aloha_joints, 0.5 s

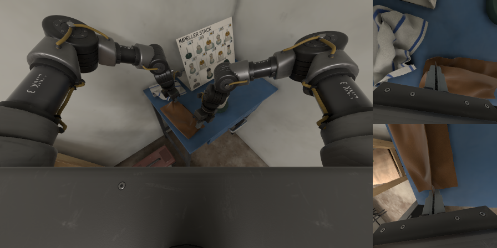R joints 87 18 -113 106 -54 3 -40, 416 -64 856, -19 25 -95, 56 -77 -32, 2. L joints 92 9 -120 80 -50 3 -71, 589 67 856, 11 -16 -98, -81 -58 0, 3. Torso joints 764. Base. Head 0 62. Camera 115 0 1440, 47 0 -88, 0 -100 0
[1.603, 0.153, -2.102, 1.394, -0.866, 0.059, -1.239, 0.02, 1.526, 0.313, -1.974, 1.856, -0.934, 0.053, -0.694, 0.02, 0.764, 0.000, 0.000, 0.000, -0.001, 1.081]

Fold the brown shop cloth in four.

[1.576, 0.090, -2.120, 1.291, -0.877, 0.097, -1.261, 0.03, 1.496, 0.344, -1.985, 1.811, -0.908, 0.074, -0.761, 0.03, 0.765, 0.000, 0.000, 0.000, 0.000, 1.080]
